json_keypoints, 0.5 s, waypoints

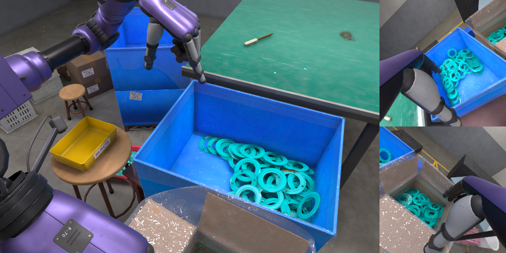R 803 92 822, 0 0 -100, 100 0 0, 168, tips 26 -18 216, 37 182 218, 7 183 219, -22 184 213, -49 181 180. L 619 677 880, 0 0 -100, -100 -1 0, 120, tips 26 19 216, 27 -177 219, 10 -77 141, -18 -70 128, -37 -65 130. Camera 986 -12 1379, -30 65 -69, 91 41 -1
{"right": {"points": [803.1, 92.1, 942.5, 708.9, 92.2, 822.6, 896.9, 92.0, 822.4], "thumb": [26.1, -18.5, 216.2], "index": [36.9, 182.3, 218.3], "middle": [6.9, 183.1, 219.3], "ring": [-21.9, 183.8, 212.8], "little": [-49.1, 180.7, 180.0]}, "left": {"points": [619.3, 676.8, 1000.2, 548.8, 676.5, 880.6, 688.6, 677.6, 879.9], "thumb": [26.4, 18.7, 216.1], "index": [26.7, -177.3, 219.0], "middle": [10.3, -77.1, 141.3], "ring": [-17.6, -69.6, 127.8], "little": [-36.7, -65.1, 130.4]}}

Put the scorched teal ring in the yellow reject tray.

{"right": {"points": [803.0, 92.1, 942.4, 709.0, 92.2, 822.4, 897.0, 92.1, 822.3]}, "left": {"points": [625.9, 678.0, 996.5, 559.7, 677.0, 876.7, 691.2, 678.9, 876.3], "thumb": [26.5, 14.7, 217.1], "index": [26.8, -173.6, 219.2], "middle": [10.4, -76.1, 130.3], "ring": [-17.4, -70.1, 115.6], "little": [-36.6, -68.6, 104.3]}}
